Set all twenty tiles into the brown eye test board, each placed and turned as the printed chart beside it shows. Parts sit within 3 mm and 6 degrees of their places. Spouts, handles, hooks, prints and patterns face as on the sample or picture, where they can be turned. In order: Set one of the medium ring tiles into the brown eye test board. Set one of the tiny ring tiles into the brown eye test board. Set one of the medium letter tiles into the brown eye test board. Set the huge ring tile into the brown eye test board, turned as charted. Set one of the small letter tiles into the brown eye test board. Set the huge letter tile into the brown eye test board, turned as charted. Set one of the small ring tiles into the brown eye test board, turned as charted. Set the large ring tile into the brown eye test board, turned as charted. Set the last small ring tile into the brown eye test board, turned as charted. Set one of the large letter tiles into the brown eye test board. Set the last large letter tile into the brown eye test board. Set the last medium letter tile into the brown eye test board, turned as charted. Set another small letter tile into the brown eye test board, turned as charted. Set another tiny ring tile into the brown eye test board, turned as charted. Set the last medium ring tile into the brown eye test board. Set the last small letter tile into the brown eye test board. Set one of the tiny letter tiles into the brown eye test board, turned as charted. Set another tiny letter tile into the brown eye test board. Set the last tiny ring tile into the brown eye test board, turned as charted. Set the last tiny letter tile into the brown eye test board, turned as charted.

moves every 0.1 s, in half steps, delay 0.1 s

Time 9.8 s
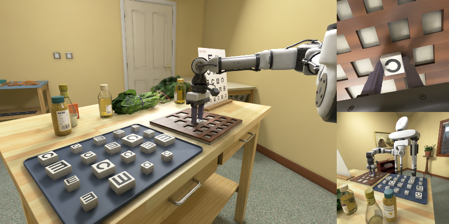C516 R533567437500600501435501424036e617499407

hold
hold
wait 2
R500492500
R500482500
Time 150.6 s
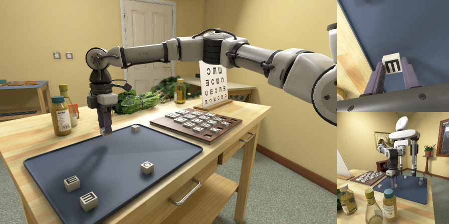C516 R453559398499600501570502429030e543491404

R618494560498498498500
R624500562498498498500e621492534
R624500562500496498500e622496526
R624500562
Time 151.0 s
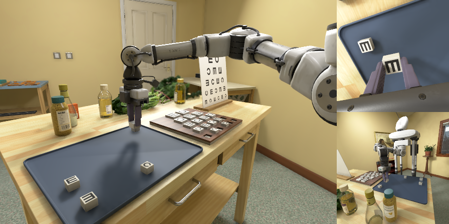C516 R477559410499600501572501430030e567489411

R624500564500498498500
R624500564
R624500562500498500500
R624500562500496500500
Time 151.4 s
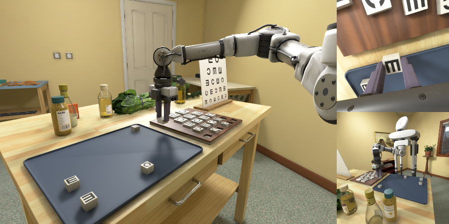C516 R502559422500600501573501431030e591488411

R624500562
R622500562500498498500
R622500562500498498500
R622500564
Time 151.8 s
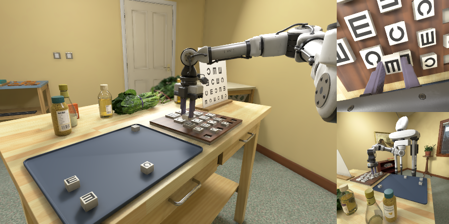C516 R527559435500600501574500433030e612487406

R624500564500498500500
R622502564500498500500e578516464
R620506560
R605510552500498500500
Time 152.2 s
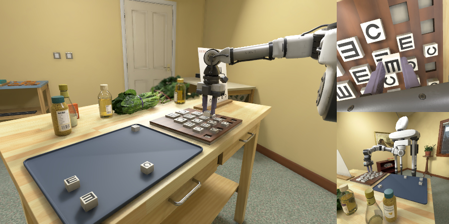C516 R552559447500600500575500434030e628490399

R586510542
R554508530502498500500
R528508517
R511506507
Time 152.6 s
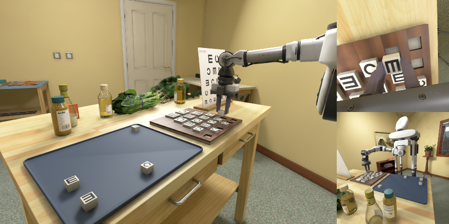C516 R565561454500600501576501435030e634492396

hold
hold
hold
R498510500
R500518500
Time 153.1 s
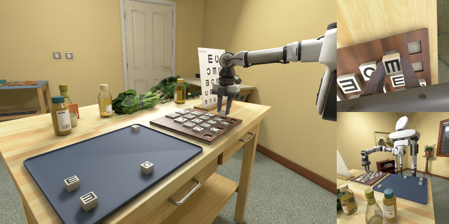C516 R565562454500600501576501435030e634492396

R500524500
R500520500
R500518500
R500514500
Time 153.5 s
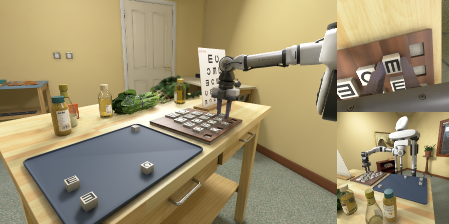C516 R565566454500600501576501435030e634494397

hold
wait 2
R500502500500500500510
R500502500500500500508
hold
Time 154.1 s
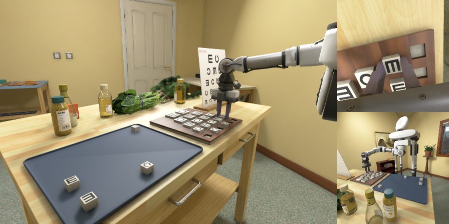C516 R565567454500600501576501435030e634495397

hold
hold
hold
hold
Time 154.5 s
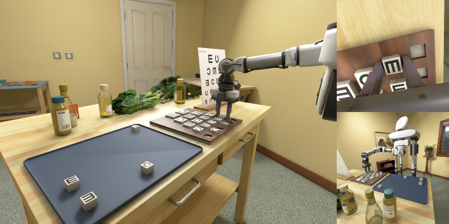C516 R565567454500600501576501435038e634495397

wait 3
R500488500
R500476498
R497466494500498500500
R490464487500494498500
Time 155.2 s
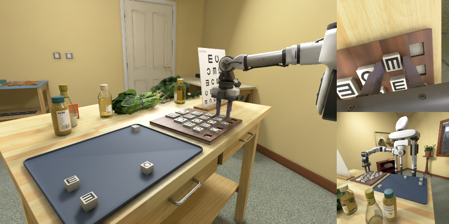C516 R565564454500600501576501435038e634494396

R474470467500488500500
R455482445500482500500
R438494421500474500500
R426498406500468500500
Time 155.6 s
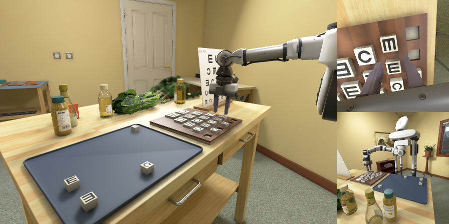C516 R557559444500600501583501444038e633489396

R419502399498466500500e478498515
R419500397498466500500e468498520
R419500397498466500500e461498525
R419500395500464500500
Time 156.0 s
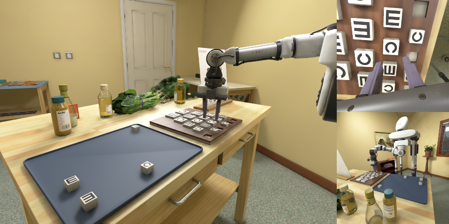C516 R541559423500600501594500466038e627488399

R419500397500464500500
R419500397500466500500
R419500399498466500500
R419500397498466500500
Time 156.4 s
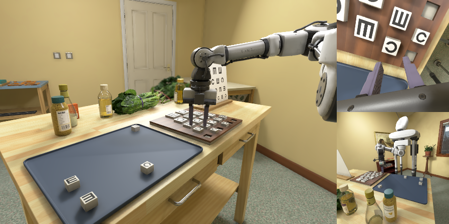C516 R525559403500600501599500489038e613486405

R419500397498466500500
R419500397500466500500e392500527
R419500397500466500500e388506524
R419500397498464500500e381508516
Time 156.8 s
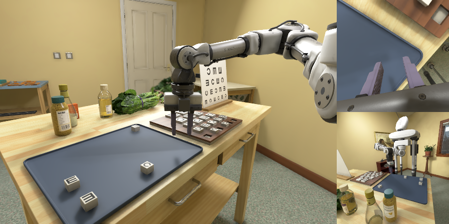C516 R508559382500600501599500513038e592486411

R419500397498464502500
R419500399498466502500
R417500399500466500500
R417500397500466500500
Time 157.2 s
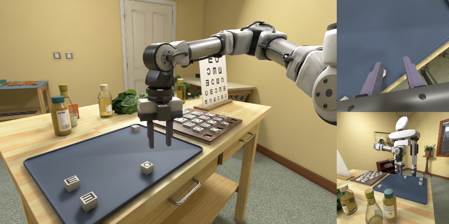C516 R492559361500600501593500537038e566486410

R417500397500466500500
R419500397498466502500
R419502399498464502500
R422506403500466502500
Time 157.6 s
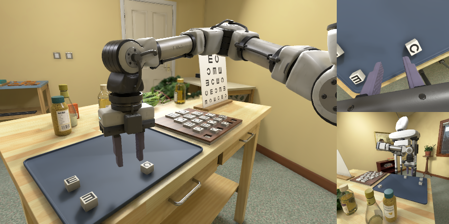C516 R475559340499600500581500558038e540487401

R431510414500470500500
R443510428500476500500
R462510454500484502500
R481508476500492502500
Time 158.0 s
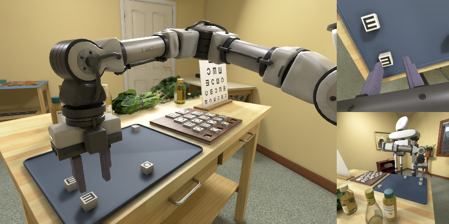C516 R464561325500600501570500571038e524490391

R493504493
hold
hold
hold
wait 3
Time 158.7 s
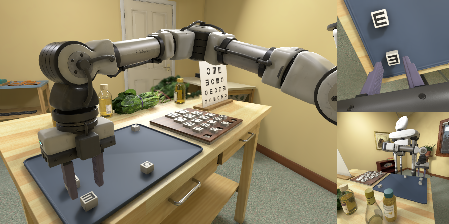C516 R463562324499600501569500572038e523490390

hold
R502516500e498514504
R502530500
R502536500
R500528500
R500516500
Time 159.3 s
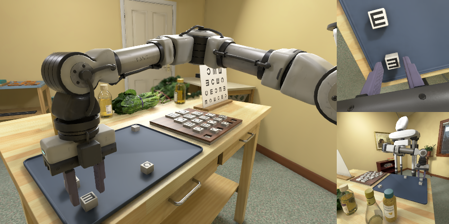C516 R463566325499600501569500572038e523493391

hold
hold
R500500500500500500462
hold
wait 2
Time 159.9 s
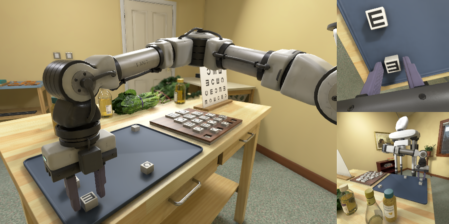C516 R463568325499600501569500572038e522494391

hold
hold
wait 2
R500490500
R502478502
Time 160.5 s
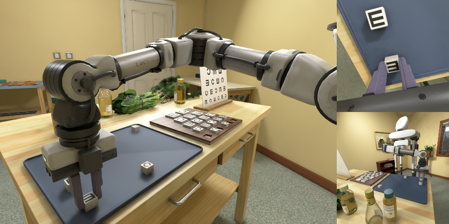C516 R463568325499600501569500572024e522494391

R509466509500504500500
R519460522500510500500
R539462544500520500500
R560470565500528500500
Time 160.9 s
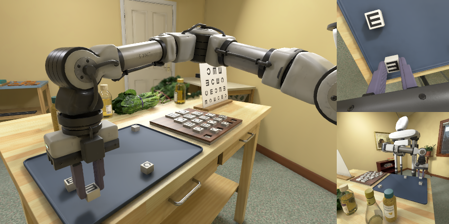C516 R465562327499600501572500569024e528489394

R579484585500538498500
R588494594500542498500
R592500598500544498500e629492555
R592500598500544500500
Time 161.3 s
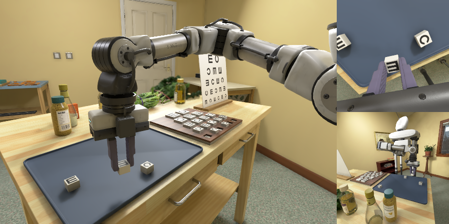C516 R481559344499600500588501548024e551485405

R592500598500544500500
R593500600500544498500
R592500598500544498500
R590500598500546498500
